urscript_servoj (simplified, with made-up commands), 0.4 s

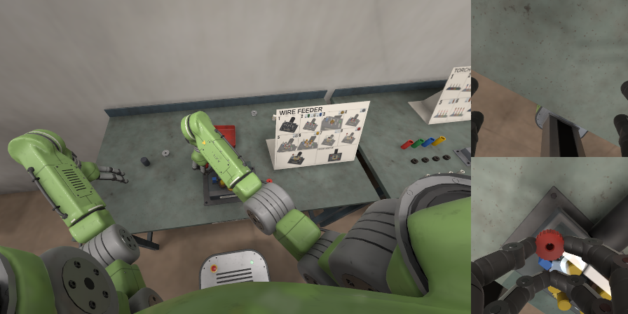R joints -32 0 64 38 134 129 -147, 484 52 150, 0 0 -100, 68 -73 0, 19, tips 18 -17 146, 18 18 146, -18 5 145, -18 -4 145. L joints 34 -20 81 51 120 148 -155, 419 423 205, 0 0 -100, 49 -87 0, 126, tips 18 74 147, 18 -74 147, -18 -74 147, -18 74 147. Torso joints 843. Base. Head -8 58. Camera 101 -9 825, 52 -8 -85, -14 -99 0
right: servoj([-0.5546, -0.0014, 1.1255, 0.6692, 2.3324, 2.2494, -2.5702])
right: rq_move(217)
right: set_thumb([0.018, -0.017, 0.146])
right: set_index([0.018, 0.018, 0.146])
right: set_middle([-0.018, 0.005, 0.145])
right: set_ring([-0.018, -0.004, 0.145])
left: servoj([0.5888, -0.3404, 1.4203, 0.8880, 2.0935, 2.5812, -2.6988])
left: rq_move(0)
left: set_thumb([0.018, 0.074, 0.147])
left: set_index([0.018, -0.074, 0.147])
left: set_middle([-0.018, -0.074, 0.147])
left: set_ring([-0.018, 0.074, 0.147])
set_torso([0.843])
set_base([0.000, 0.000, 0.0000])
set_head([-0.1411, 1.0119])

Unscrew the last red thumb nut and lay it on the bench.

right: servoj([-0.6383, 0.1478, 0.9718, 0.6659, 2.3461, 2.2350, -2.1838])
right: rq_move(247)
right: set_thumb([0.018, 0.018, 0.125])
right: set_index([0.018, -0.028, 0.113])
right: set_middle([-0.018, -0.037, 0.108])
right: set_ring([-0.018, 0.038, 0.108])
left: servoj([0.5883, -0.3418, 1.4213, 0.8889, 2.0927, 2.5819, -2.6987])
set_base([0.000, 0.000, -0.0001])
set_head([-0.1431, 1.0093])
